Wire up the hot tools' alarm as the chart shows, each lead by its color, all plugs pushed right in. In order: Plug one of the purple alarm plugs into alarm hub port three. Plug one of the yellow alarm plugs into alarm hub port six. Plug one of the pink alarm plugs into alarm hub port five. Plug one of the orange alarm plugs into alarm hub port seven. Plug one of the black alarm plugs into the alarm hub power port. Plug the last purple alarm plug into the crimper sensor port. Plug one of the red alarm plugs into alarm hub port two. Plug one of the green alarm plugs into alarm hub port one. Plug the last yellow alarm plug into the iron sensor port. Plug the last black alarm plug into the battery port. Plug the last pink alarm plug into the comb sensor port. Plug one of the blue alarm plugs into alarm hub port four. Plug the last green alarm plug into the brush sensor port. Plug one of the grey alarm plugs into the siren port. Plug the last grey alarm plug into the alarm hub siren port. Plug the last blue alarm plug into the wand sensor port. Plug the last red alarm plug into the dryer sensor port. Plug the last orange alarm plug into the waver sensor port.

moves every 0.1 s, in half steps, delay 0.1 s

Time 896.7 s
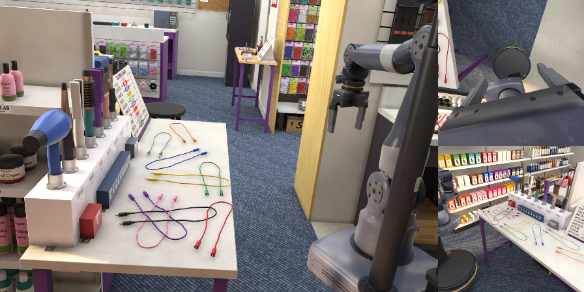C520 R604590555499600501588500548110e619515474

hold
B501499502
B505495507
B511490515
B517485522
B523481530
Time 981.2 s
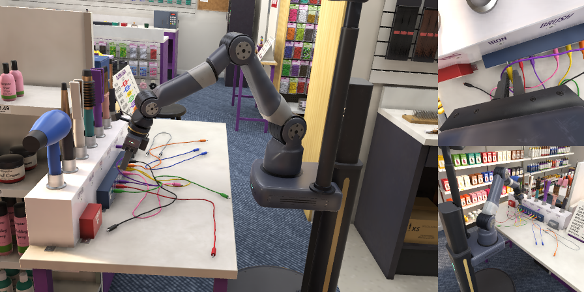C520 R425635551466594499500501600011e512540582

hold
hold
hold
hold
hold
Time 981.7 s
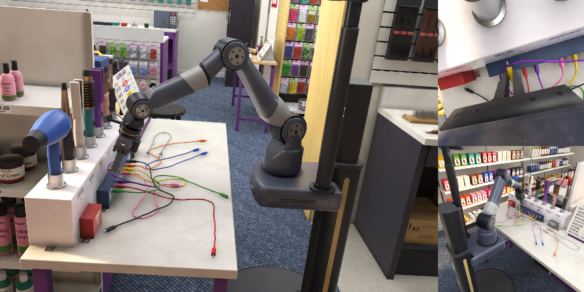C520 R421635551465594499500501600011e511541581

hold
R502496504
hold
hold
hold
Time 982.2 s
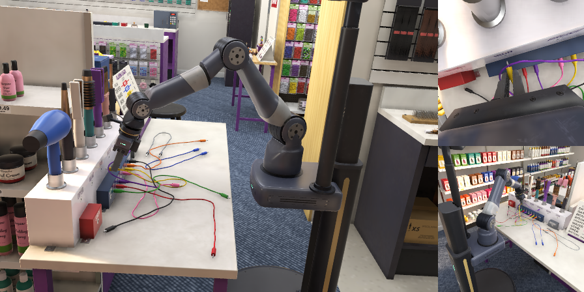C520 R421635551465594499500501600011e511540582

R492498500
R484500500
R482500502
R486498502
R492496502
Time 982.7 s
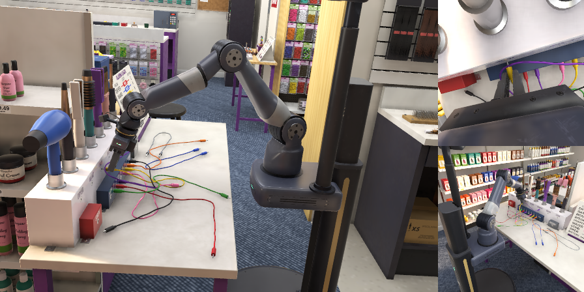C520 R418635551465594499500501600011e508543581

hold
hold
R492498500
R482498500
R478496500
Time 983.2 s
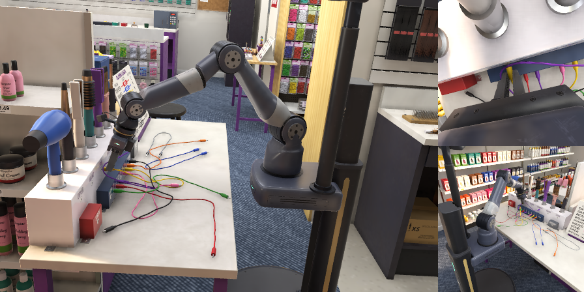C520 R416635551466594499500501600011e507544581

R478496500
R480496500
hold
hold
R492496500
R498496502500500506511
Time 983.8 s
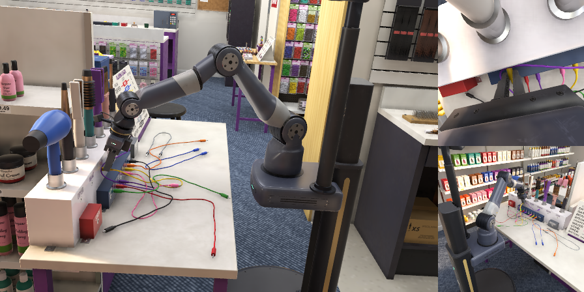C520 R415636551467595499500501600011e506545581

R500496502
hold
hold
hold
hold
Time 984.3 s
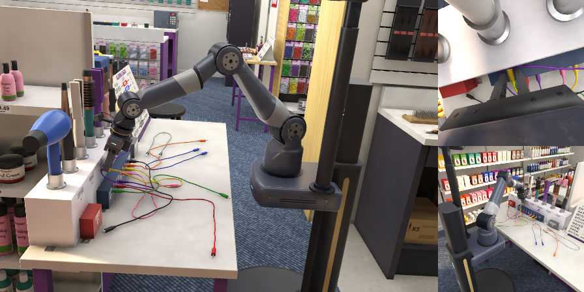C520 R415635551465594499500501600022e506545581

hold
R504500502
R506502502
hold
hold
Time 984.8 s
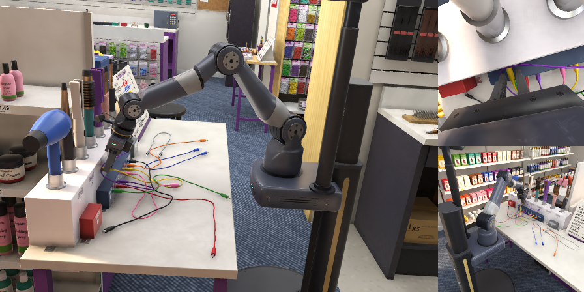C520 R415636551465594499500501600022e507544581

R502498502500500500478
hold
hold
hold
hold
hold
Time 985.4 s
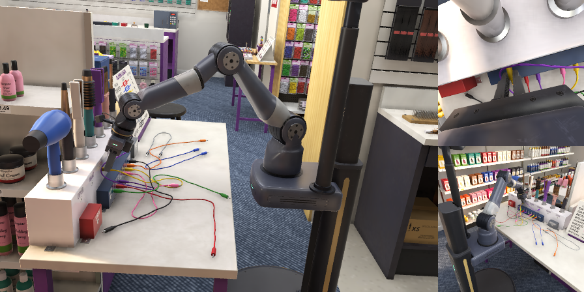C520 R415636551465594499500501600011e507544581

R512498502
R524498502
R536498501500502496500
R540498503500508492500
R540498505498520484500
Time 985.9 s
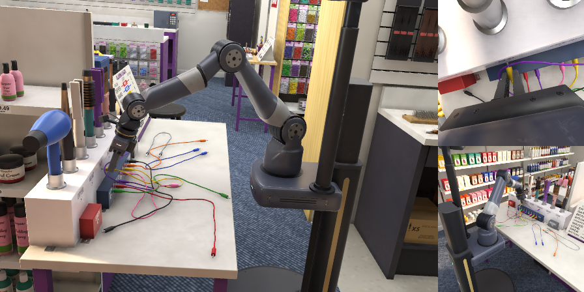C520 R420636551466594500501501600011e510541581

R546500505497534474500
R548500505495538470500
R548504507493538468500
R548510511489540468500
R546512511487540470500
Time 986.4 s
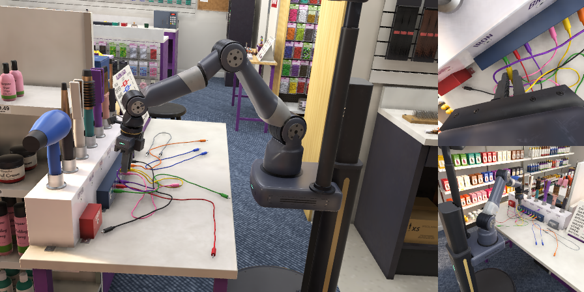C520 R432637552491600502533501595011e508543581

R548512509487536472500
R548510503488532476500
R548502495492520486500
R548496489496508494500
R532494491
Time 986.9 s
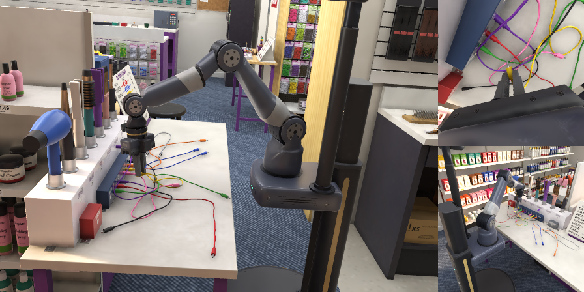C520 R445639553510599492557501582011e510541584

hold
hold
hold
hold
hold
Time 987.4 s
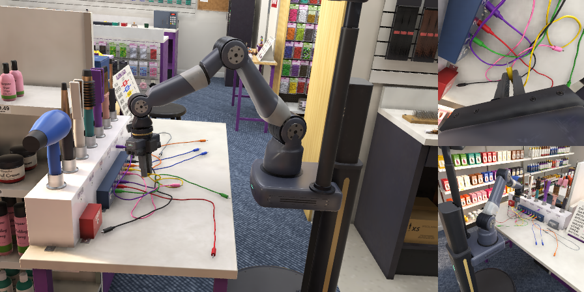C520 R447639552511599491557501582011e510540584

R480490502508476518500
R458482505517452536500
R452478503519444544500
R450480501515444546500
R440484497509446544500
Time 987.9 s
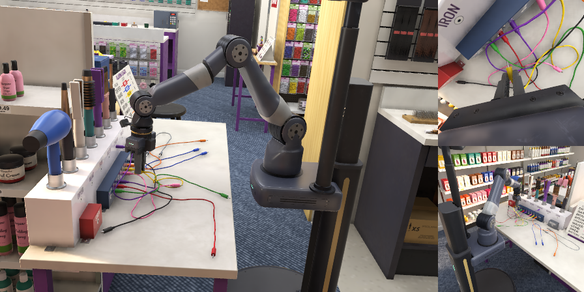C520 R439636552487599502527502596011e515537582

R434490497505456536500
R440500499502474522500
R448508501
R460506501
R472500503
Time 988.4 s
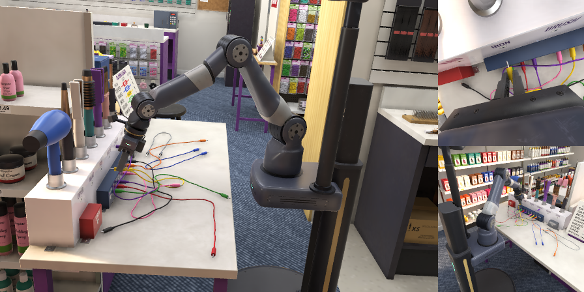C520 R423636551465594499500501600011e511540581

R480498502
R484498502
R486498502
R488498502
R494498502
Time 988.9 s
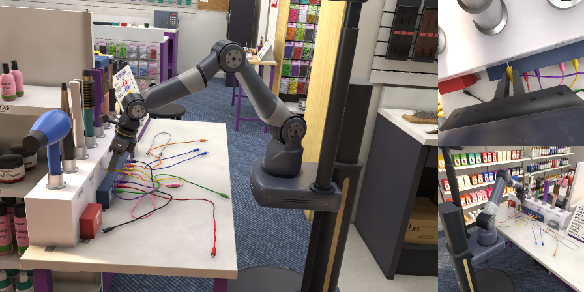C520 R417636551465594499500501600011e508543581

hold
hold
R490498500
R482498500
R478498500
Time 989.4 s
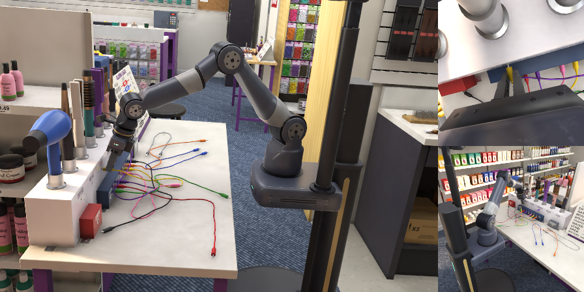C520 R416636551466594499500501600011e507545581

R476498500
R476498500
hold
R490498500
R496500500500498506511
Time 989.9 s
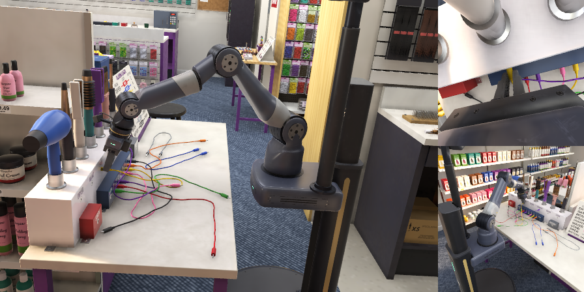C520 R415636551467594499500501600011e505546581

R498500502
hold
R502498502
hold
hold
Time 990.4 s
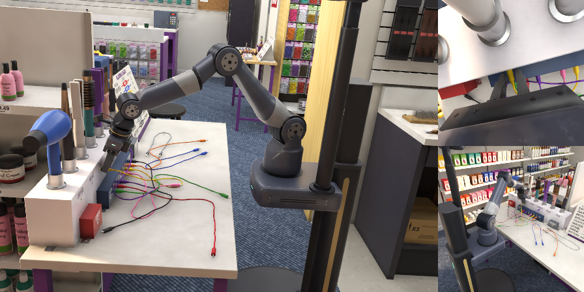C520 R414636551465594499500501600022e506545581

hold
hold
R532478501
R560462497500496500500
R565462463500478500500
R555482427500460500500
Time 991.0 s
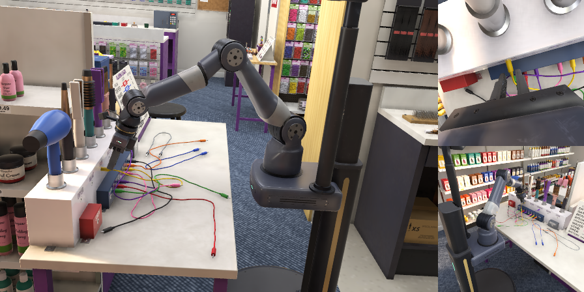C520 R424630548465594497493500600022e513538581

R538502401500446500500
R520516398500442500500
R510530404500446500500
R508540416498452500500
R509548426498458498500
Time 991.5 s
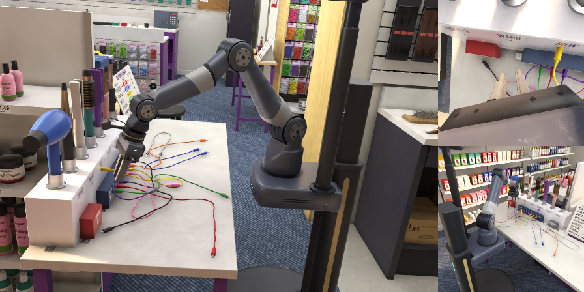C520 R429635524470594483450500586022e512543572

R509550432498460500500
R509552436498462500500
R509550442498466500500
R507530466498480500500
R504508490
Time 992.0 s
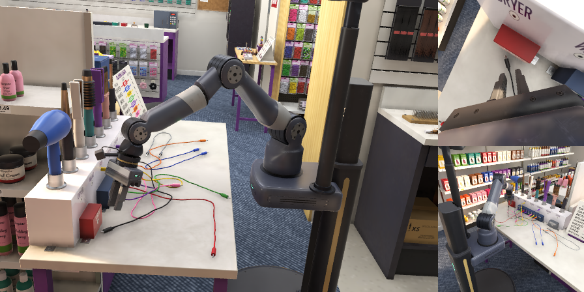C520 R431649506478594473423500564022e506555564

hold
hold
R492524492500508500497
R484548482500514500500
R486554484500512500500
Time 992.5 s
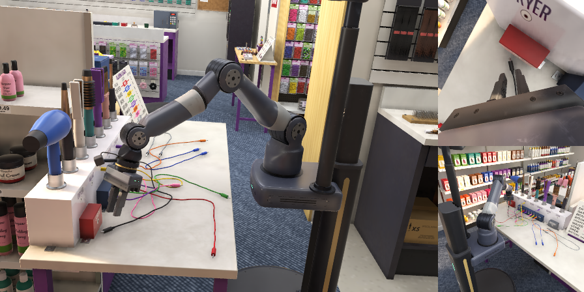C520 R429655503477594474426501567019e504559562

R494542494500506502500
R498526500
R500514502
R502504502
hold
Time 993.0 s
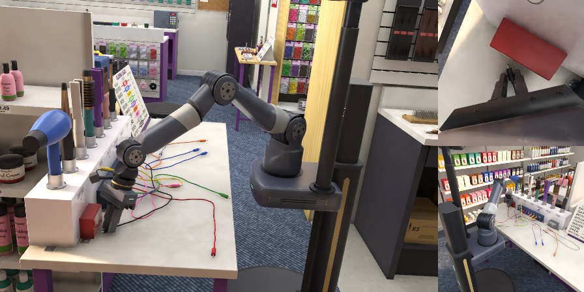C520 R428662502476594474428500569019e502564560

R502500502500500500481
hold
hold
hold
hold
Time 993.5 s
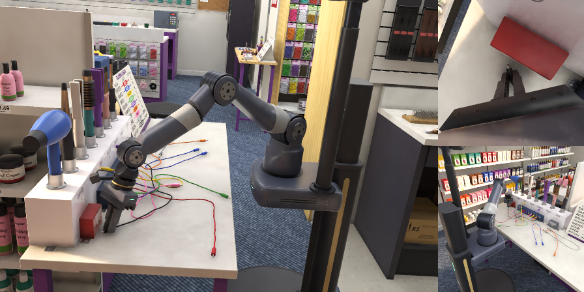C520 R428662502476594474428500569011e502564560

hold
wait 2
R518480522
R535458537
R535426537500506500500
R531412535500518500500
